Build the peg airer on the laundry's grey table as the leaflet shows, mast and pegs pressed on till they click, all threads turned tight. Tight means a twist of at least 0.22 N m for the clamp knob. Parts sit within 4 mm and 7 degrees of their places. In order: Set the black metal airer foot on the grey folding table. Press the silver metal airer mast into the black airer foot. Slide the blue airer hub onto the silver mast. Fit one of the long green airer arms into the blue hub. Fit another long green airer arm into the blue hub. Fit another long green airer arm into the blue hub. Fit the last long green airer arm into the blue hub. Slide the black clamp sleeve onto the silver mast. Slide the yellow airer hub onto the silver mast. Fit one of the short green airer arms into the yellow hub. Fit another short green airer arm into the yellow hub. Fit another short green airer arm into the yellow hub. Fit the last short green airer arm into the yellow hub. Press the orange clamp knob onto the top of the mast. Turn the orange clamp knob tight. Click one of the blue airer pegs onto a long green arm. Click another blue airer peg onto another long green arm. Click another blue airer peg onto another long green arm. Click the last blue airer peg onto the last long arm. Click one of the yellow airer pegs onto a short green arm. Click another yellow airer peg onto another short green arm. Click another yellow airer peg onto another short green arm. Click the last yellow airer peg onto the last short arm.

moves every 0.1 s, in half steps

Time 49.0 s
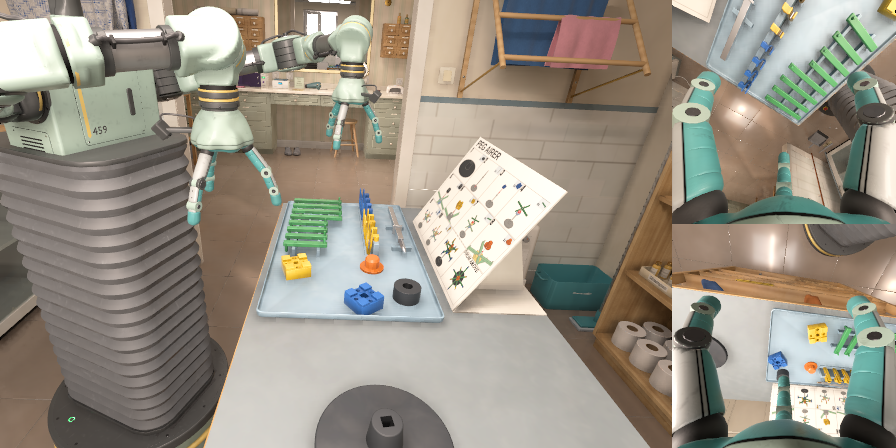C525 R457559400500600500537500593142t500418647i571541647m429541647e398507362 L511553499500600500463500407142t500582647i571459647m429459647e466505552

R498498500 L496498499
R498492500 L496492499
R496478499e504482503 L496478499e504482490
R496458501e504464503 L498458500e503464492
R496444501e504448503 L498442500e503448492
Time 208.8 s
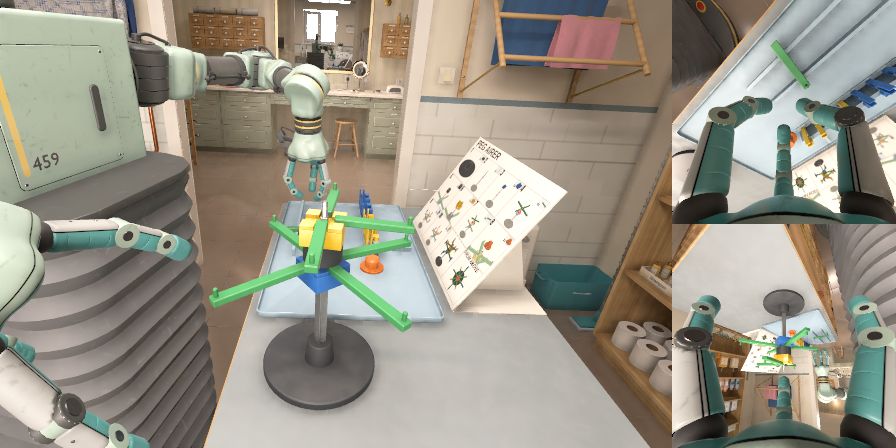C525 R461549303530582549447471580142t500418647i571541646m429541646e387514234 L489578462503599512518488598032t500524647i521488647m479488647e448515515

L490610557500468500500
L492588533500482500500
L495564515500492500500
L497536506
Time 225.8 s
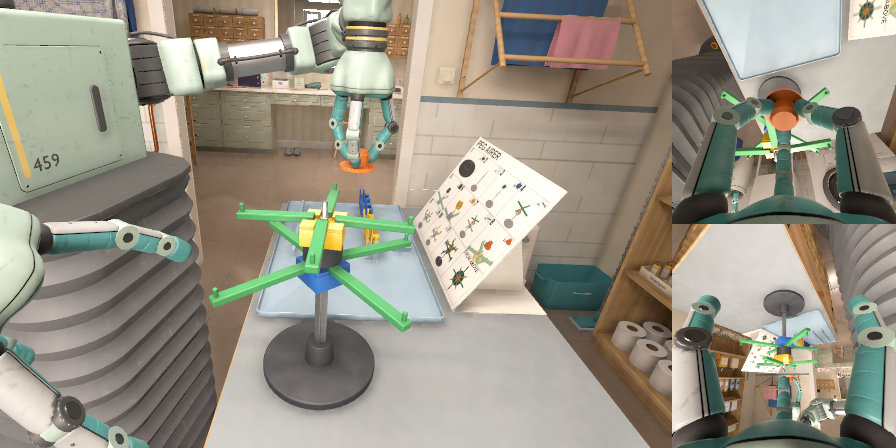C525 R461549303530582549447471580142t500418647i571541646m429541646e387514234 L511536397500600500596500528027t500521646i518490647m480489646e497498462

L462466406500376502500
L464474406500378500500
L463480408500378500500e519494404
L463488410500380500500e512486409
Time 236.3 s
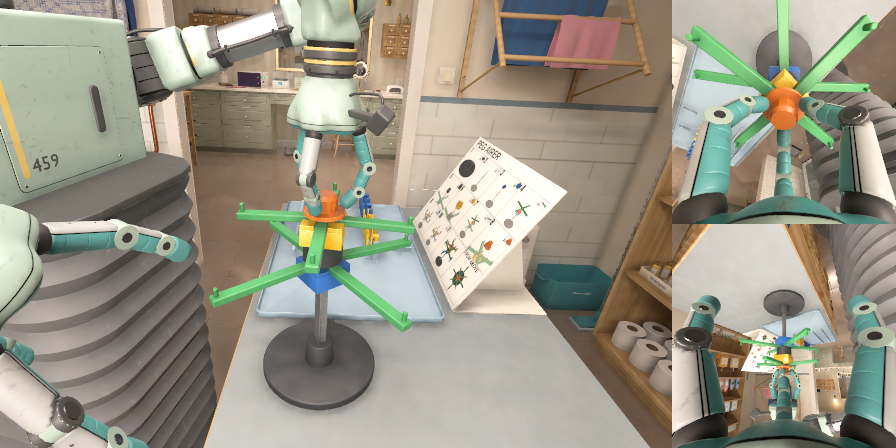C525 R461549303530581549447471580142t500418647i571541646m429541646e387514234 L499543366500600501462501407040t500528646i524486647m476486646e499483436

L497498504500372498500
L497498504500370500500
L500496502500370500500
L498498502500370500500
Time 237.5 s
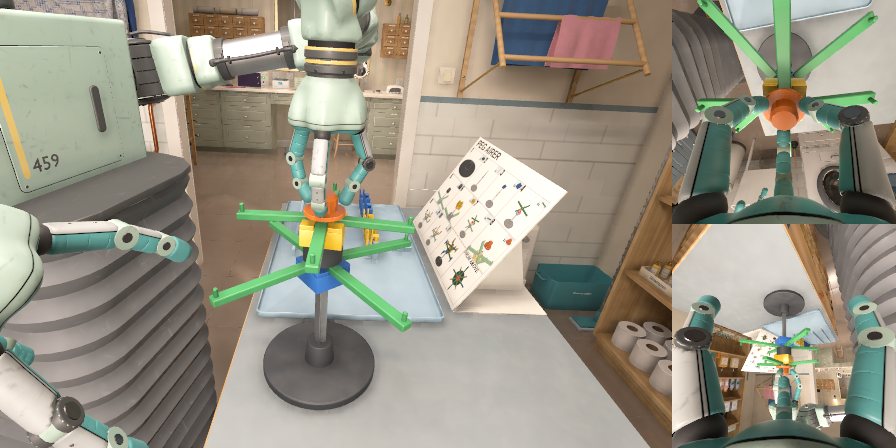C525 R461549303530582549447471580142t500418647i571541646m429541646e387514234 L499543366500600501589500546040t500528646i524486647m476486646e502495435

L497498504500372500500e506534487
L497498504500370500500
L497498504500370500500
L498498502500370498500
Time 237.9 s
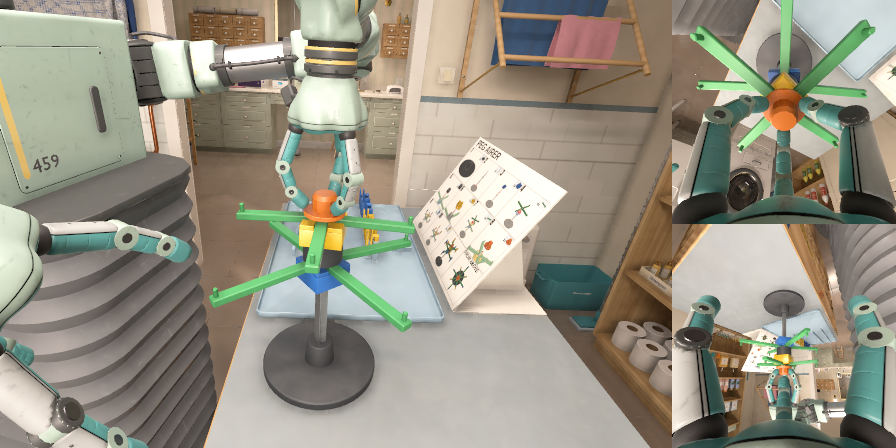C525 R461549303530582549447471580142t500418647i571541646m429541646e387514234 L499543366499600501531500595040t500528646i524486647m476486646e503500434

L498498502500378498500
L498498502500414498500
L497498504500456500500
hold
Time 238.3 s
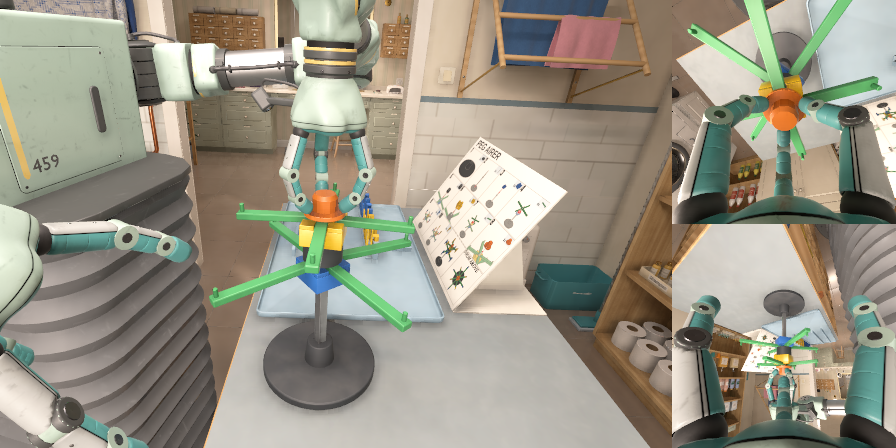C525 R461549303530581549447471580142t500418647i571541646m429541646e387514234 L499543366500600501484499599040t500528646i524486647m476486646e504504433

Lt500496500i495503499m503502500
Lt500495500m504503500
hold
Lt500495500i496502500m504503500
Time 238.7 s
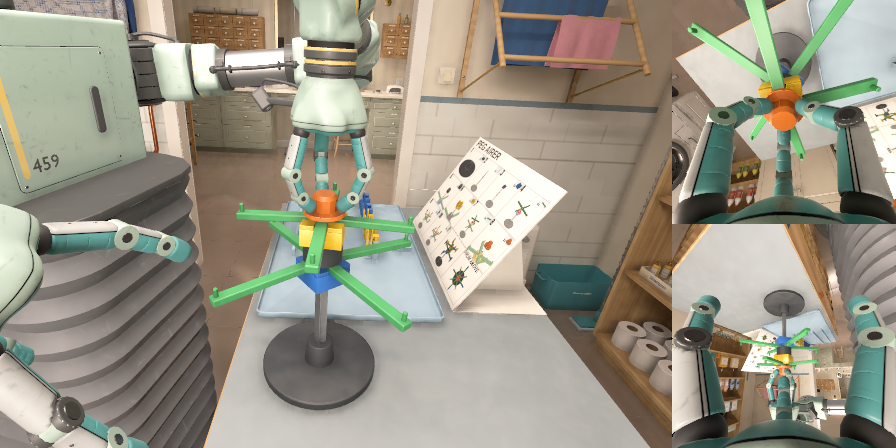C525 R461549303530582549447471580142t500418647i571541646m429541646e387514234 L499543366500600501484499599031t500523646i520488646m479488647e504504433

Lt500495500i496502500m499500500
Lt500499500i499500500m501501500
Lt500496498i494504497m507504497
Lt500492496i489507494m513508494
L498498502500508500500m513508494
L498498502500546500500
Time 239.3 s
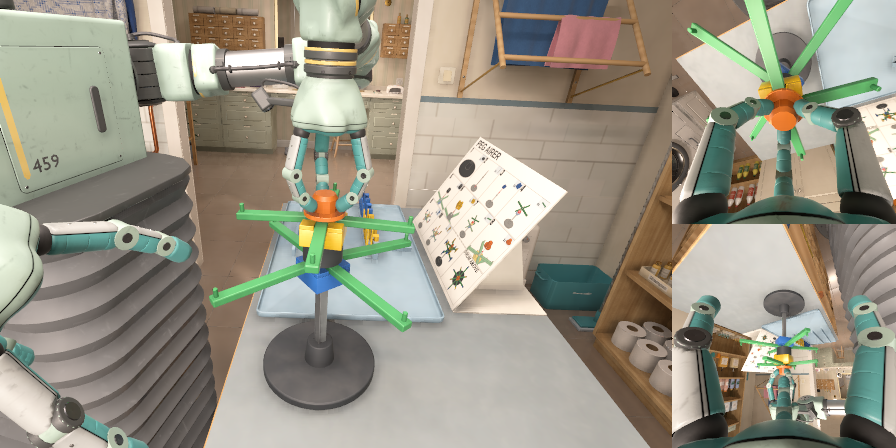C525 R461549303530582549447471580142t500418647i571541646m429541646e387514234 L499543366500600501485499599028t500521646i519489646m480489646e504504433

L497496504500588500500m512506495
L497496504500618500500
L497496504498630502500e497476508
L498496502498634502500
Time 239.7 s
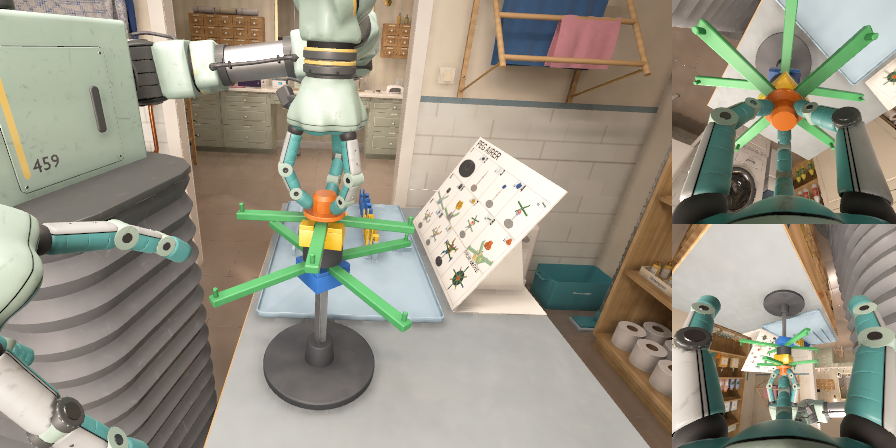C525 R461549303530581549447471580142t500418647i571541646m429541646e387514234 L499543366500600501544499590028t500521646i518489646m480489646e503499434

L498498502500636502500t500491496m513506494
L497498504500636500500t500490496i488508494m515507494
L497496504500636500500t500489495i486509493m516508493
L497496504498636502500t500488495i485509492m517508492
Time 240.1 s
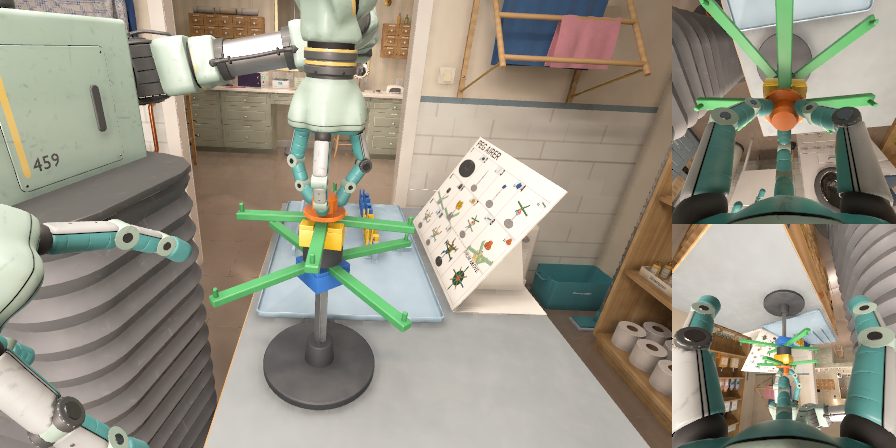C525 R461549303530582549447471580142t500418647i571541646m429541646e387514234 L499543366500600501596500530027t500521646i518489646m480489646e502494435

L497498504498636502500
L497498504498634502500
L497496504500634500500
L498496502500634500500
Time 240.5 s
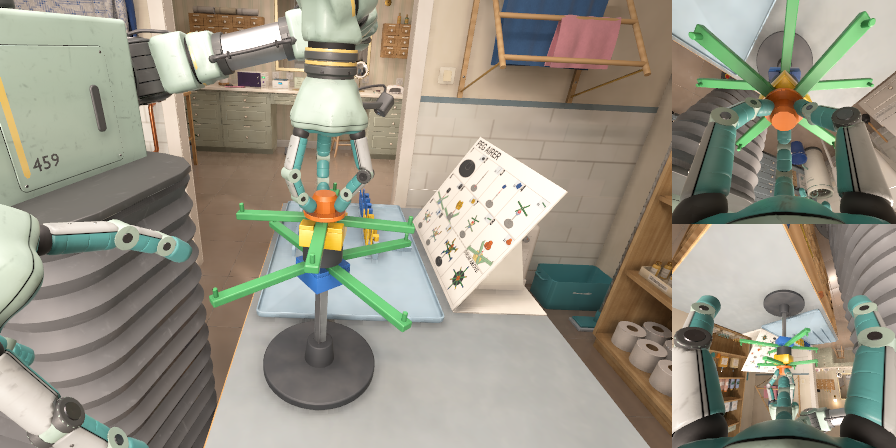C525 R461549303530582549447471580142t500418647i571541646m429541646e387514234 L499543366499600501587501451027t500521646i518489646m480489646e501489436

L498496502500636500500e496486499
L497496504498636502500
L497498504500636502500
L497498504500636500500
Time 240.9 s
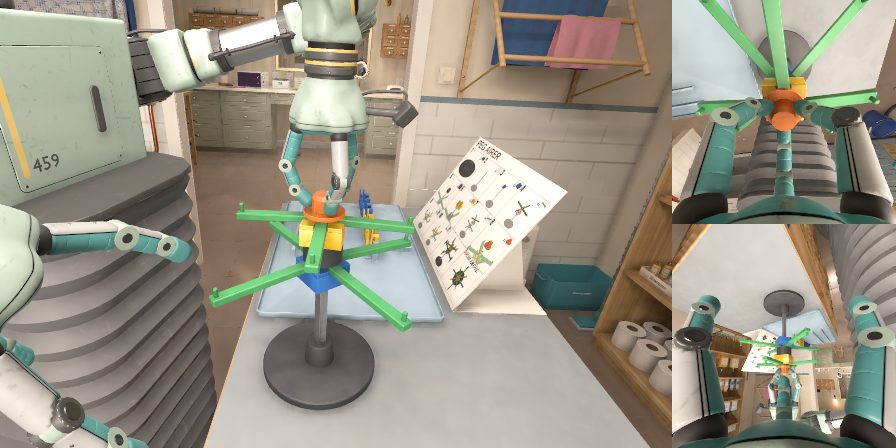C525 R461549303530582549447471580142t500418647i571541646m429541646e387514234 L499543366499600501534501406027t500521646i518489646m481489646e500486436

L497496504500636500500
L497496504498636500500
L497498504500634502500
L497498504500634502500
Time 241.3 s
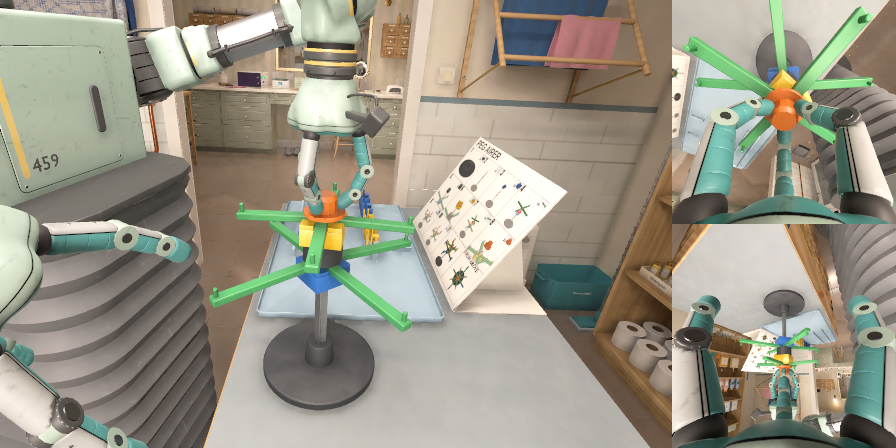C525 R461549303530581549447471580142t500418647i571541646m429541646e387514234 L499543366500600501446500416027t500521646i518489646m481489646e499483436

L497498504500634502500
L497496504498636500500
L497496504498636500500
L497498504500636500500
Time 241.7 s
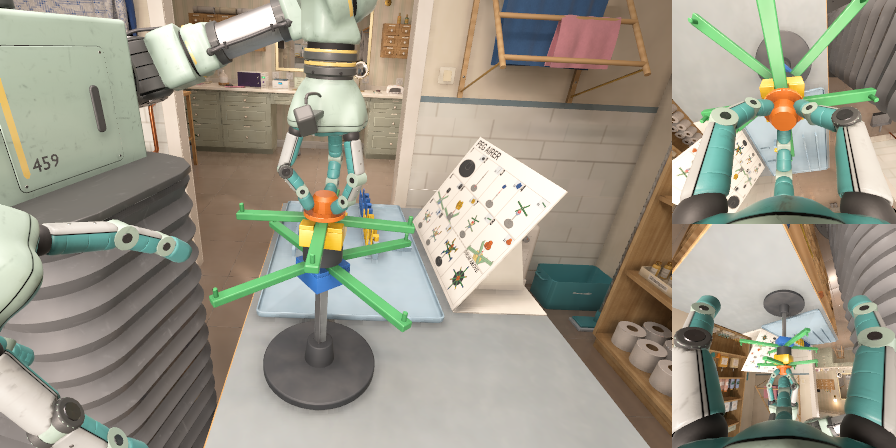C525 R461549303530581549447471580142t500418647i571541646m429541646e387514234 L499543366500600500402500482027t500521646i518489646m481489646e498480436

L497498504500636500500i486510492
L497498504500636502500
L497498504500628502500
L498496502500590500500
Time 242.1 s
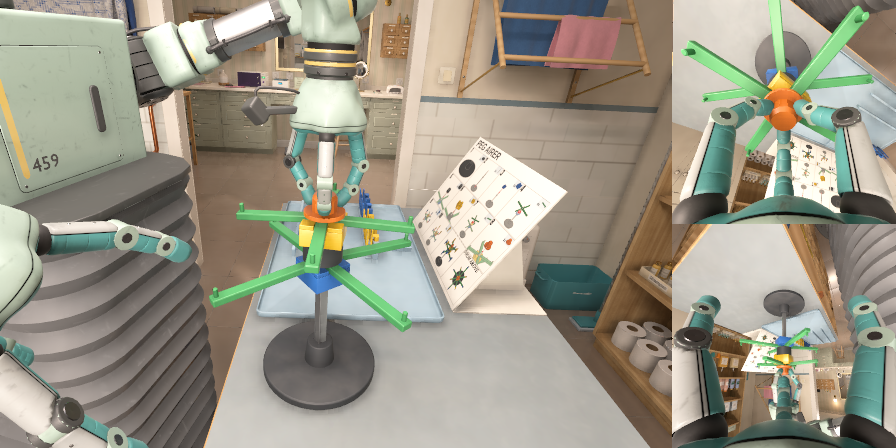C525 R461549303530581549447471580142t500418647i571541646m429541646e387514234 L499543366499600501419499558027t500521646i518489646m481489646e497478436

hold
L497496504500516500500t500492496i491507495m511505495
hold
hold
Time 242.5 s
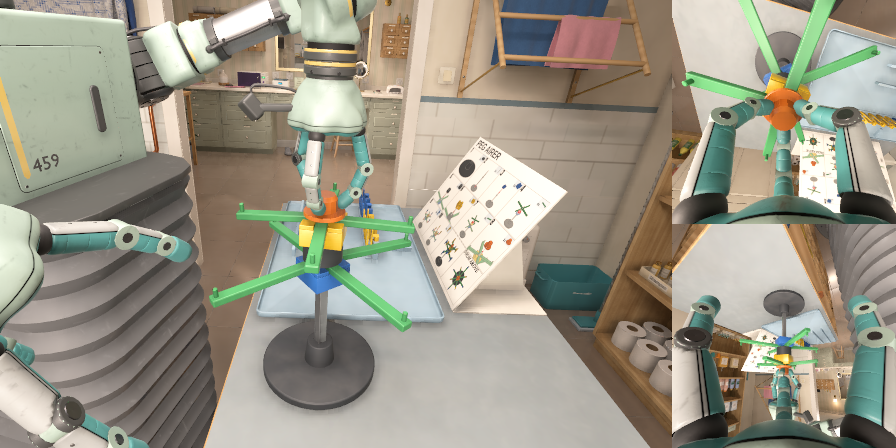C525 R461549303530582549447471580142t500418647i571541646m429541646e387514234 L499543366500600501432499574028t500521646i519489646m481488646e497477436

Lt500492497i490507495
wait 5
Lt500496499i495504498m506503498
Lt500499500i499500500m501500500
Lt500501500i501499500m499499500
Lt500503500i502499500m498499500
Lt500504500i503499500m497498500
hold
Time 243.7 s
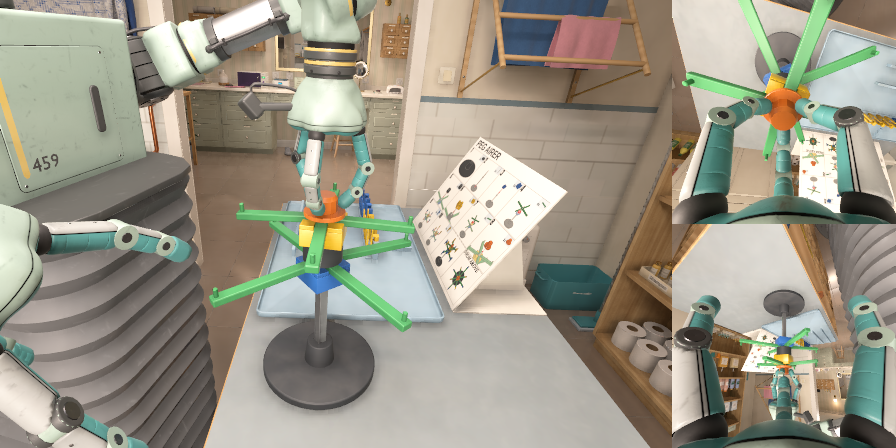C525 R461549303530582549447471580142t500418647i571541646m429541646e387514234 L499543366499600501432499574033t500524647i521488646m478487647e497477436

hold
Lt500502500i502499500m499500500
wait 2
L498498502500476500500t500501500
L497498504500432500500
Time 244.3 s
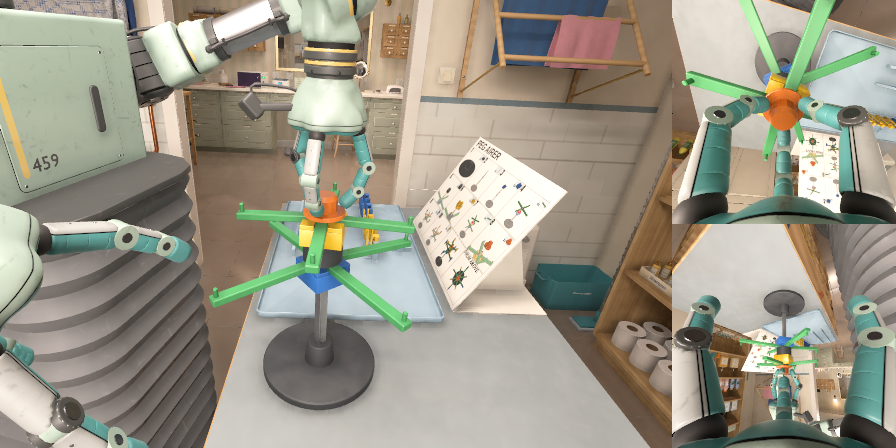C525 R461549303530581549447471580142t500418647i571541646m429541646e387514234 L499543366499600501432499573039t500527647i524487646m476486647e497477436

L497496504500394498500
L497496504500372498500
L498498502500366498500e508520499
L498498502500364500500
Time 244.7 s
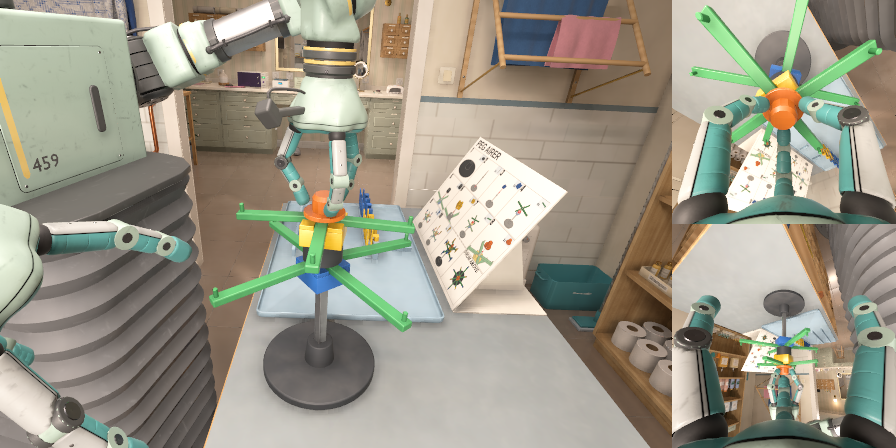C525 R461549303530582549447471580142t500418647i571541646m429541646e387514234 L499543366500600501402500521039t500528647i524486647m476486647e498479436

L497498504500366500500
L497498504500366498500
L497498504500366498500
L497498504500364498500
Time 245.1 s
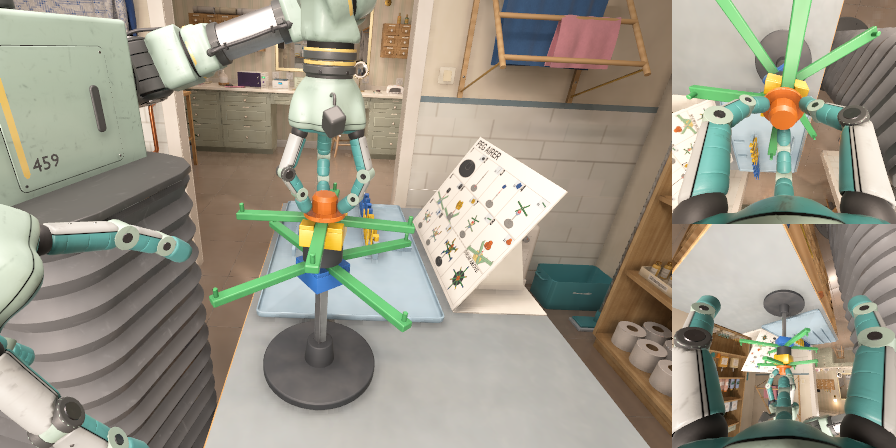C525 R461549303530582549447471580142t500418647i571541646m429541646e387514234 L499543366500600501424500435039t500528647i524486647m476486647e499481436

L500498502500364498500
L500498502500364498500
L497498504500364500500
L497498504500366500500
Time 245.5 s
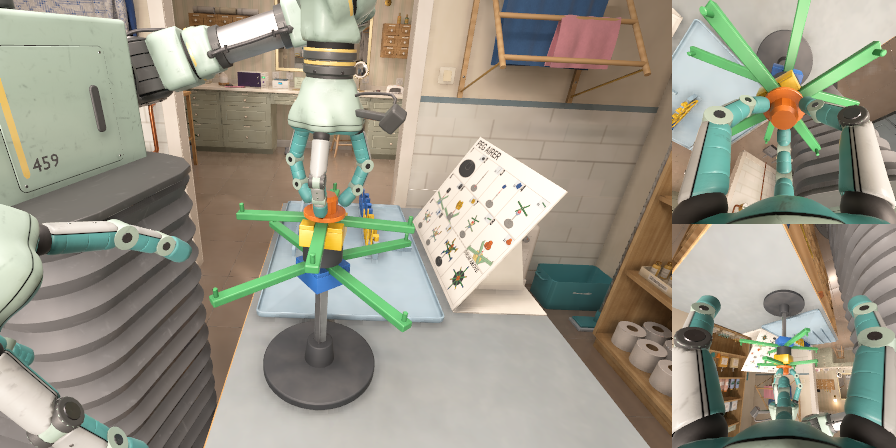C525 R461549303530581549447471580142t500418647i571541646m429541646e387514234 L499543366500600501495501400039t500528647i524486647m476486647e500484436

L497498504500366500500
L498498502500366498500e509528495
L498498502500364498500
L498498502500364498500
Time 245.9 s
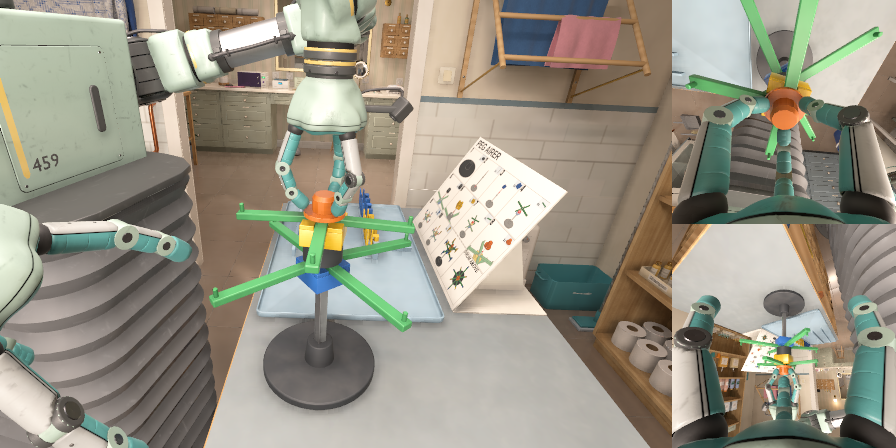C525 R461549303530581549447471580142t500418647i571541646m429541646e387514234 L499543366500600501569501428039t500528647i524486647m476486647e501488436

L497498504500364498500
L497498504500366500500
L497498504500366500500
L500498502500366500500
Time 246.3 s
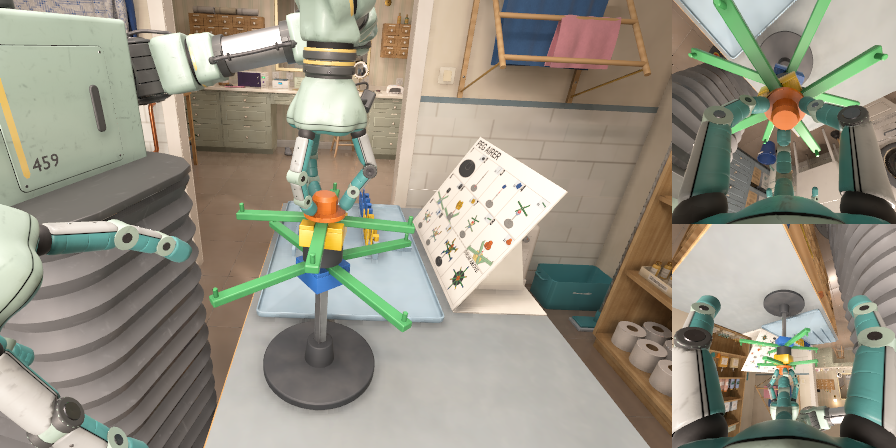C525 R461549303530581549447471580142t500418647i571541646m429541646e387514234 L499543366500600500600500501039t500528647i524486647m476486647e502492436

L498498502500364500500
L498498502502364500500
L497498504502364498500e506532487
L497498504500366498500
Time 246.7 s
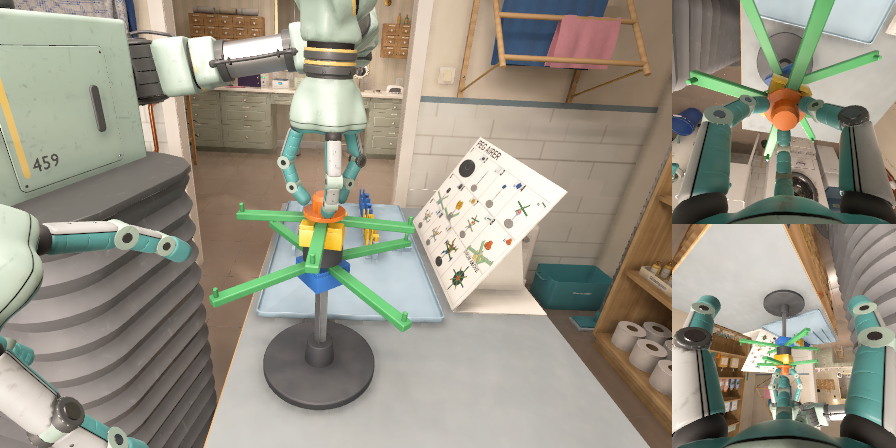C525 R461549303530582549447471580142t500418647i571541646m429541646e387514234 L499543366499600501575500566039t500528647i524486647m476486647e503497434

L497498504500366498500
L498498502500366500500
L498498502500388500500
L498498502500432500500
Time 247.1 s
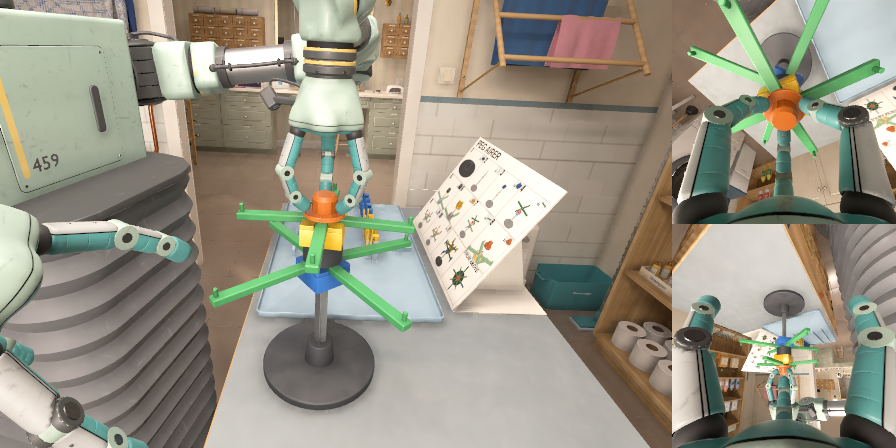C525 R461549303530582549447471580142t500418647i571541646m429541646e387514234 L499543366499600501496499600039t500528647i524486647m476486647e504503433

hold
hold
Lt500495500i496502500m505503500
hold
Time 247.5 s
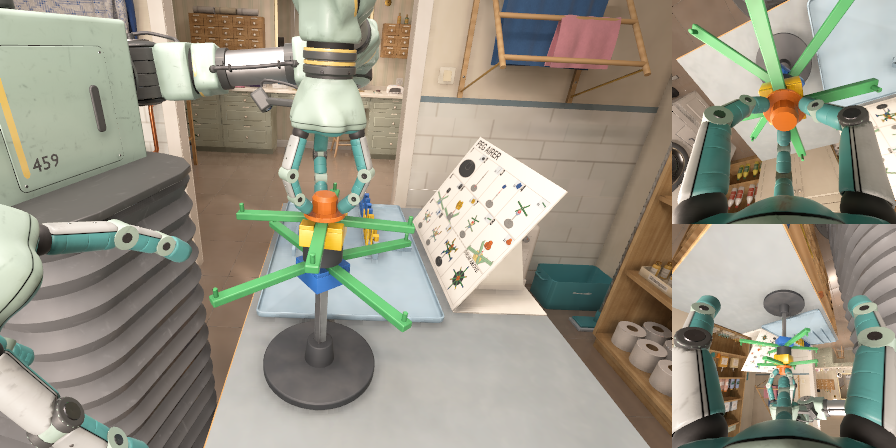C525 R461549303530581549447471580142t500418647i571541646m429541646e387514234 L499543366499600501484499599038t500527647i523487647m477486647e504503433

Lt500495500i496502500
Lt500495500i496502500m501501499
Lt500499500i496502500
Li496502500
Lt500496499i498501499m504503499
Lt500491497i493505496m510506496
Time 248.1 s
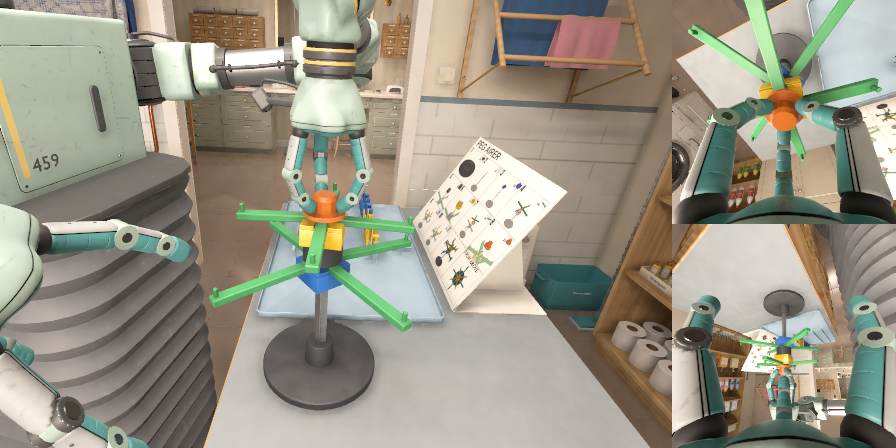C525 R461549303530581549447471580142t500418647i571541646m429541646e387514234 L499543366499600501484499599030t500523647i518489647m479488647e504503433

L499498504t500488495i489507494m514508494
hold
L499496504500524500500
L498496502500568500500t500490496
L498496502498606500500
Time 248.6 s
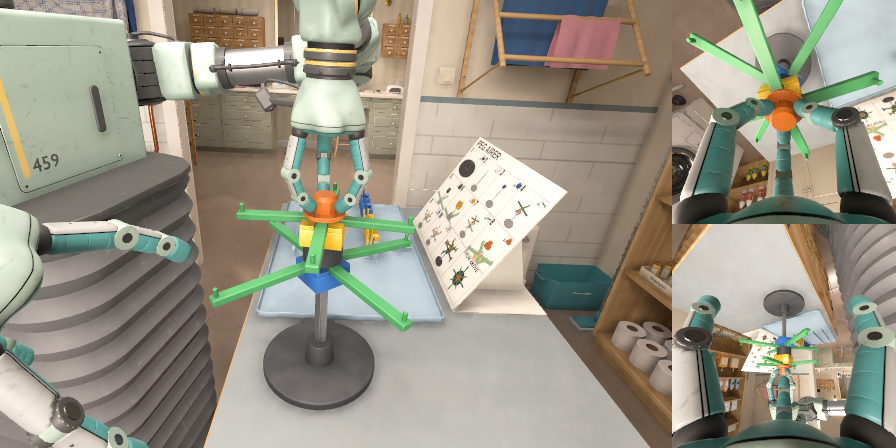C525 R461549303530581549447471580142t500418647i571541646m429541646e387514234 L499543366499600501499499600028t500521647i518489646m480488647e504502433

L498496502498626500500
L498496502498632500500
L498496502500636500500e495474503
L498496502500636502500
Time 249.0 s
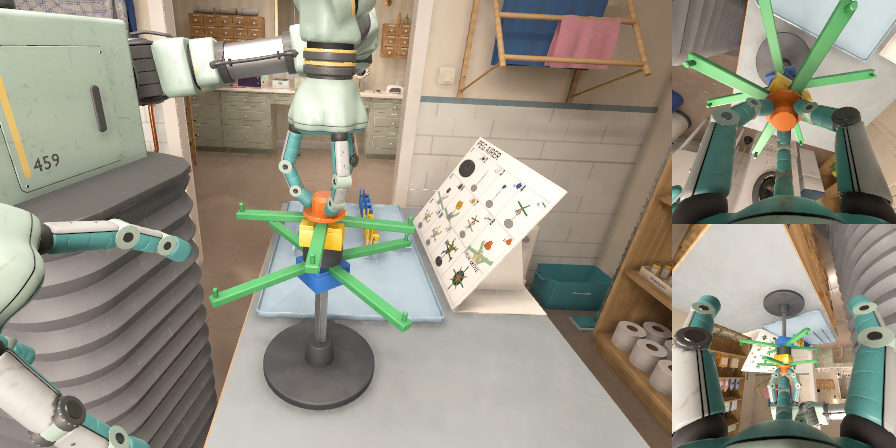C525 R461549303530582549447471580142t500418647i571541646m429541646e387514234 L499543366500600500569500572028t500522647i518490646m480489647e503497435

L498496502500636502500t500489496i488508494m514508494
L498496502500634502500t500487495i486508493m515509493
L496498501498636500500t500486494i484509492m517509492
L495496503498636500500
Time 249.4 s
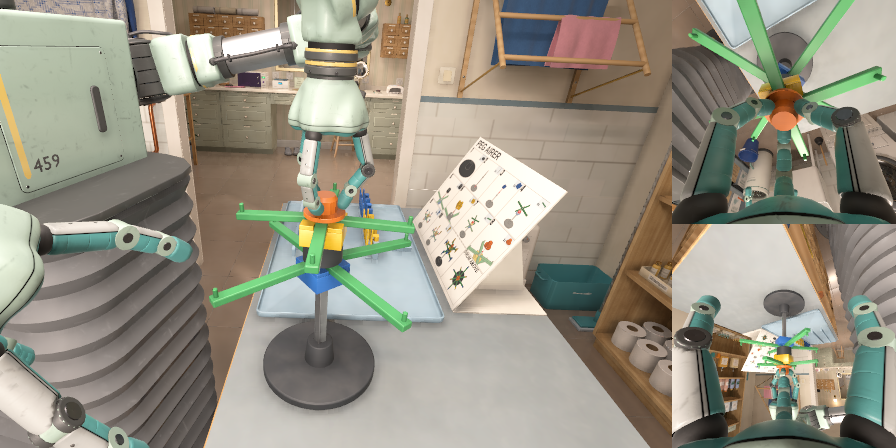C525 R461549303530582549447471580142t500418647i571541646m429541646e387514234 L499543366500600501600500499027t500522647i518490646m481489646e502492435

L495496503498636500500m516509492
L495496503500634502500
L495498503500634502500
L495496503500636502500
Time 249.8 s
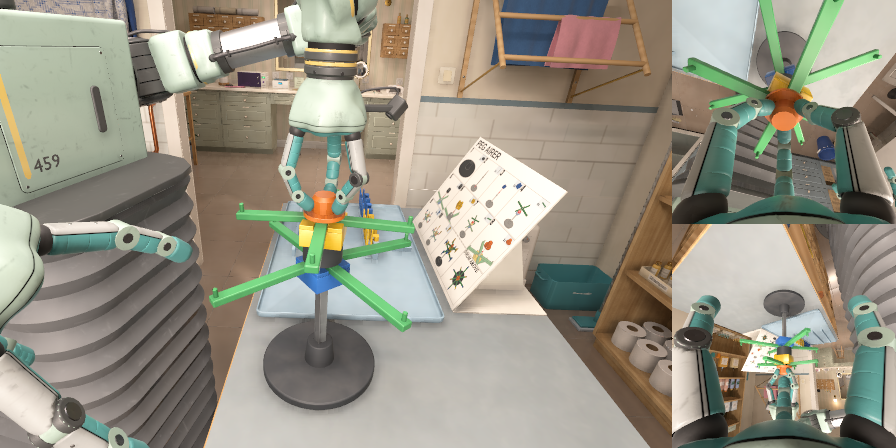C525 R461549303530582549447471580142t500418647i571541646m429541646e387514234 L499543366500600501568501427027t500522647i518490646m481489646e501487436

L495496503500636500500
L495496503500636500500
L495498503500634502500
L495498503500634502500
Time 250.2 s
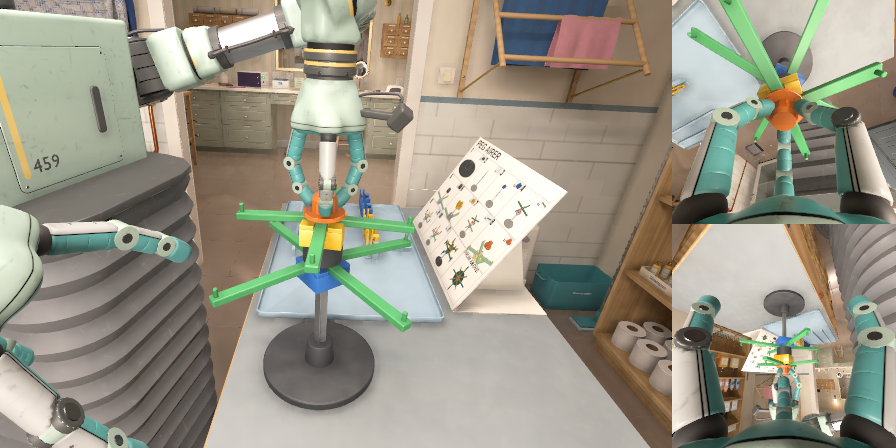C525 R461549303530582549447471580142t500418647i571541646m429541646e387514234 L499543366500600501504501400027t500522647i518490646m481489647e499484436

L495496503500636502500
L495496505500636500500
L495496505500636500500e498494498
L495498505500636502500
